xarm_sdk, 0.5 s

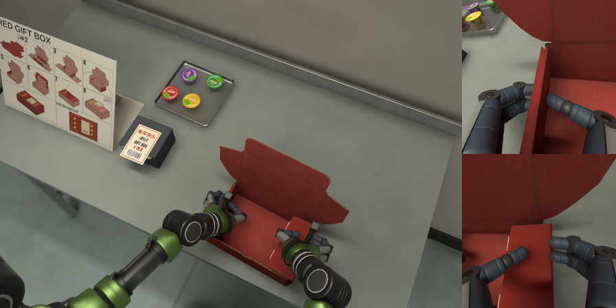R 487 -125 89, 62 0 -78, 1 -100 1, 30, tips 0 -24 129, 12 23 130, -12 23 130. L 515 116 25, 72 17 -68, 1 -97 -24, 4, tips 0 17 126, 12 -5 131, -12 -3 130. Base. Camera 144 -100 1147, 40 21 -89, 42 -91 -2
right.set_servo_cartesian([487.1, -125.1, 89.0, 179.6, -38.4, 1.0])
right.set_gripper_position(202)
right.move_thumb(0.0, -24.4, 129.4)
right.move_index(11.5, 22.6, 130.5)
right.move_middle(-11.5, 22.8, 130.3)
left.set_servo_cartesian([514.7, 115.9, 24.5, -160.7, -44.2, -13.1])
left.set_gripper_position(25)
left.move_thumb(0.0, 17.2, 125.8)
left.move_index(11.5, -4.7, 131.4)
left.move_middle(-11.5, -2.5, 130.0)
base.move(0.0, 0.0, 0.0)

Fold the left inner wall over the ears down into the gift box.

right.set_servo_cartesian([487.6, -124.7, 88.4, 180.1, -38.1, 0.8])
right.set_gripper_position(93)
right.move_thumb(0.0, -17.1, 126.6)
right.move_index(11.5, 18.1, 129.0)
right.move_middle(-11.5, 17.7, 128.8)
left.set_servo_cartesian([603.8, 131.5, 21.7, -160.4, -44.4, -16.3])
left.set_gripper_position(1)
left.move_thumb(0.0, 12.1, 124.4)
left.move_index(11.5, 2.9, 126.1)
left.move_middle(-11.5, 4.0, 125.9)
